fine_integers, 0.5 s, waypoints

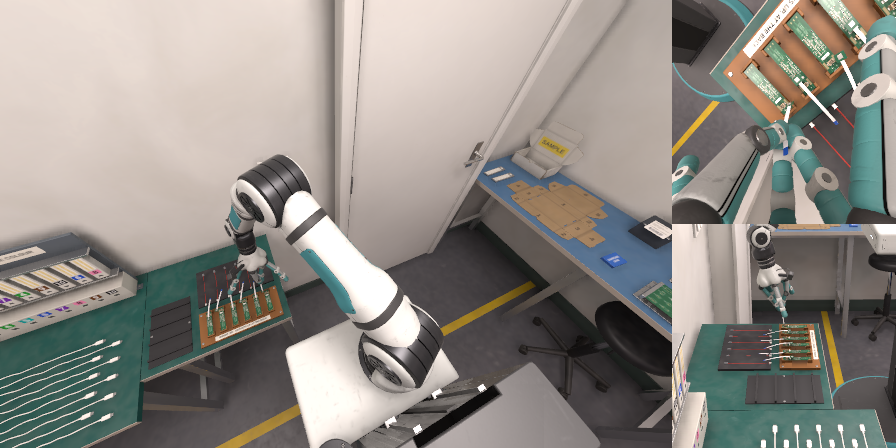R 496 261 905, -27 4 -96, 95 -14 -28, 0, tips 0 -5 148, 102 -33 139, 6 4 150, -5 4 150, -98 -32 140. Base. Camera 13 158 1731, 58 -26 -77, -40 -92 0
49606,26100,90544,-22119,-19004,2700,0,0,-541,14832,10171,-3297,13870,592,391,15038,-522,400,15018,-9783,-3178,14017,0,0,0

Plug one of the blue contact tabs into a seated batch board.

48466,25797,90616,-20688,-20713,2959,0,0,246,14432,10442,-3406,13623,-87,-133,14687,200,-251,14630,-9851,-3174,13960,-1,1,-1
